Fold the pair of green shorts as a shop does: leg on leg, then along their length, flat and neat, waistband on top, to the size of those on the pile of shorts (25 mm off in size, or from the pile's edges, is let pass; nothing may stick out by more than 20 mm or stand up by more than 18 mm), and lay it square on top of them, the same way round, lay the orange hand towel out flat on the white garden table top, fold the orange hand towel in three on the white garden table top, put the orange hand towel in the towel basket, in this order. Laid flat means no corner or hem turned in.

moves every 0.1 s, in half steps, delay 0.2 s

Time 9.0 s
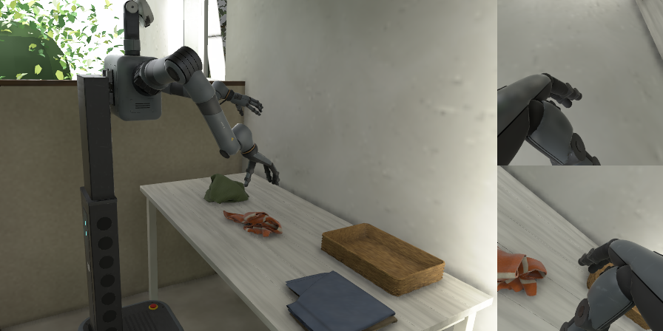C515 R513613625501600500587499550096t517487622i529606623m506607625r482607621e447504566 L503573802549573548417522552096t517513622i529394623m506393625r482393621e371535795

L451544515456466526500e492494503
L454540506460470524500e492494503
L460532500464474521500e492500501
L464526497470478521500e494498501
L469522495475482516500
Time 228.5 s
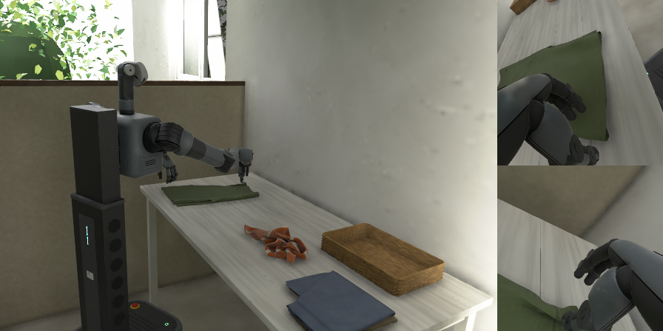C515 R496664807499598522498478597050t517514623i527580625m506581624r484580621e474611688 L388664786490599509420487558050t516487624i527420624m506421625r484420621e299575779

R499468470498510500500 L516468517497472494500
R502472458498510500500e526500451 L522470522497472494500
R503474449498510500500e527498445 L529472527497470494500
R503480442498510500500 L531478531497470494500
R502482436496508500500 L533482533500472496500
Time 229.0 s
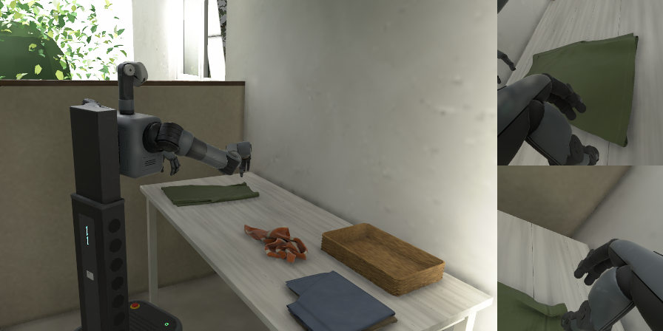C515 R496654800502598521506479598050t517513623i527580625m506581624r484580621e480611678 L393654789493600504407493536050t516487624i527420624m506420625r484420621e295571776

R504486431496508502500 L535486535500474496500
R504490431498508502500 L537492535497474494500
R504496433498508500500 L535496533499478494500
R502498440498506500500 L531498531500480496500e521502510
R501500464 L518500520500488498500
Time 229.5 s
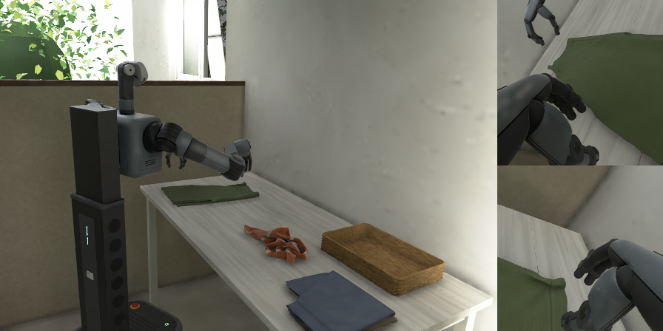C515 R497649782503598519515481597050t517513623i527580625m506581624r484580621e485612660 L402649799498600500401498510050t516487624i527420624m506420625r484420621e299572779

R499502488
hold
hold
hold
hold
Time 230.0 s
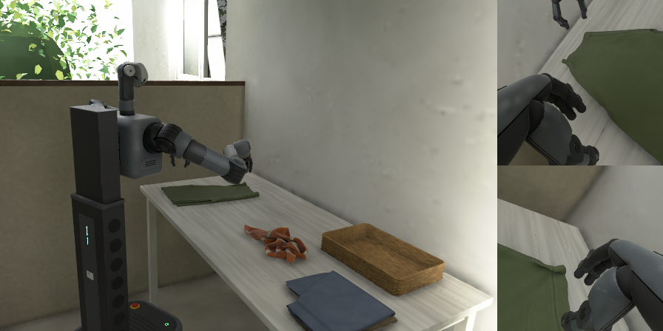C515 R498648774503598518518482597050t517513623i527580625m506581624r484580621e486612652 L407648803499600500400499501050t516487624i527420624m506420625r484420621e302572780

L500502498
hold
R500502500
hold
hold
L498502500
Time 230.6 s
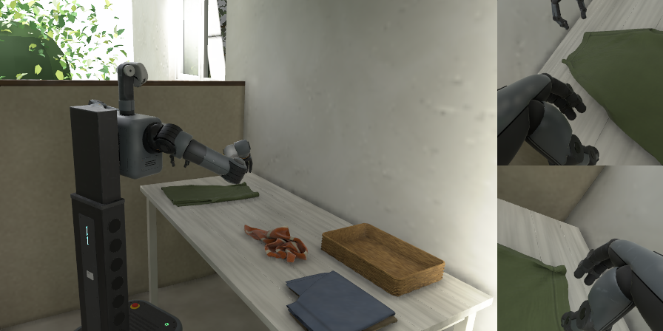C515 R497648774503598518518482597050t517513623i527580625m506581624r484580621e486612652 L406649803499600500400499501050t516487624i527420624m506420625r484420621e302572780

R502502498 L496502500 B500500498
R504502496500502500500 L494502501500498500500 B500500495
R505502491 L494502501 B500500492
R509502489500502500500 L494502501500498500500 B500500490
R509502489500502500500 L490502503 B500500488
R507502489500502500500 L484502505500496500500 B500500486
